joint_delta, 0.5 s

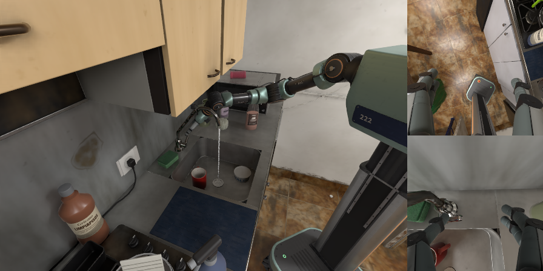R joints 5 55 86 -152 65 -45, 533 -645 247, 43 -43 -79, -69 -72 2, 94, tips 0 -56 146, 12 55 147, -12 55 147. L joints 27 125 143 -62 75 -21, 327 330 543, 25 9 -96, 42 -91 2, 126, tips 0 75 145, 12 -74 147, -12 -74 147. Torso joints 818. Camera 787 232 813, -29 -78 -56, -93 36 -3

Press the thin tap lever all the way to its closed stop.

R526479443474454484501t500500500i500500499m500500499
